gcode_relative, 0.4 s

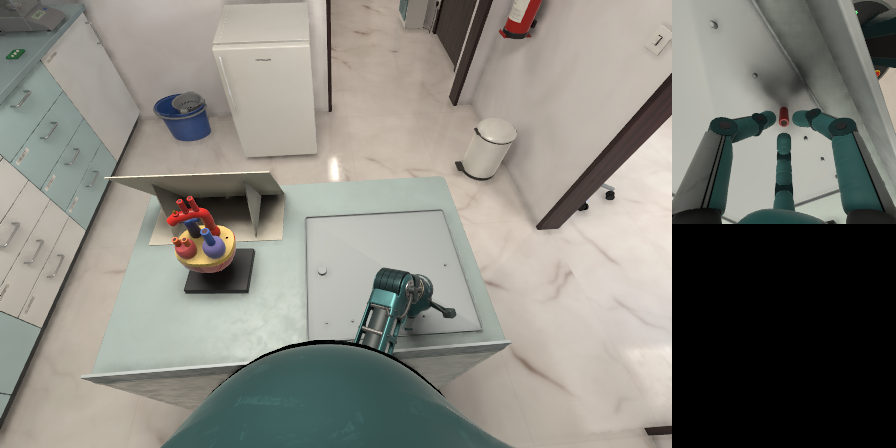R 384 -205 910, 0 0 -100, -40 92 0, 24, tips 0 -20 152, 18 10 152, -17 10 152. Base. Head -5 54. Camera 102 -6 1721, 58 -5 -81, -9 -100 0

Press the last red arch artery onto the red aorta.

G91 G1 X0.7 Y0.6 Z-13.8 A0.0 B0.0 C0.0 S24.3
